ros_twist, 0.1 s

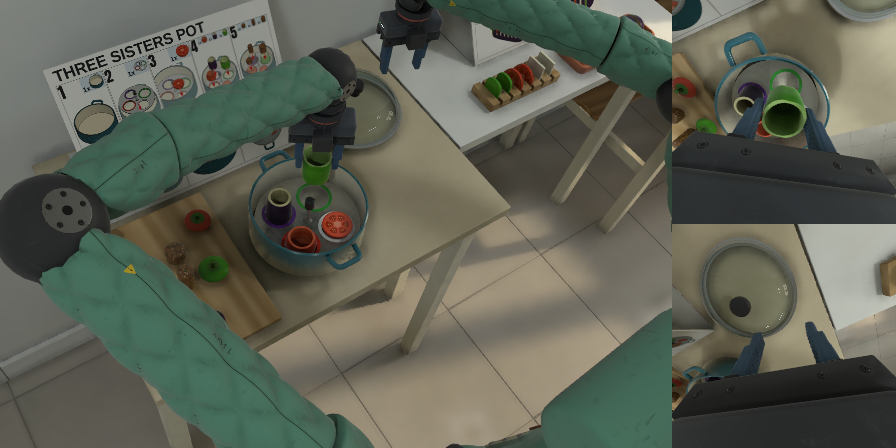R 894 -56 961, 0 0 -100, 2 -100 0, 58. L 710 165 940, 0 1 -100, -25 -97 0, 54. Base. Camera -20 449 1917, 50 -24 -83, -28 -95 10

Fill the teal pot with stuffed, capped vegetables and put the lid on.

right_twist: {linear: {x: -0.003, y: 0.001, z: 0.003}, angular: {x: 0.00, y: 0.00, z: 0.00}}
right_gripper: {position: 0.058}
left_twist: {linear: {x: 0.005, y: -0.010, z: -0.009}, angular: {x: -0.03, y: -0.03, z: -0.03}}
left_gripper: {position: 0.052}
cmd_vel: {linear: {x: 0.000, y: 0.000}, angular: {z: 0.00}}
